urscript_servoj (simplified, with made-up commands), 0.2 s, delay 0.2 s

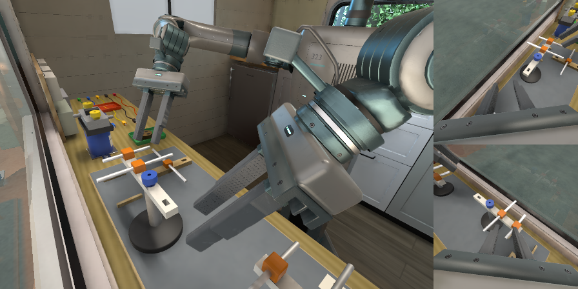R joints 102 51 -100 116 -109 55 42, 684 -179 193, 55 32 -77, 52 -86 0, 37. L joints 93 41 -84 95 -93 58 9, 755 120 222, 44 -47 -77, -73 -69 0, 43. Torso joints 753. Base. Camera 872 259 436, -61 -62 -49, -73 68 5
right: servoj([1.7807, 0.8864, -1.7395, 2.0180, -1.8993, 0.9531, 0.7297])
right: rq_move(181)
left: servoj([1.6198, 0.7090, -1.4649, 1.6561, -1.6253, 1.0122, 0.1613])
left: rq_move(170)
set_torso([0.753])
set_base([0.000, 0.000, 0.0000])

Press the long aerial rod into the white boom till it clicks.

right: servoj([1.7006, 1.0555, -1.7567, 1.9939, -1.6114, 0.7850, 0.0961])
left: servoj([1.6192, 0.7086, -1.4652, 1.6546, -1.6252, 1.0121, 0.1603])
set_base([0.000, 0.000, 0.0004])
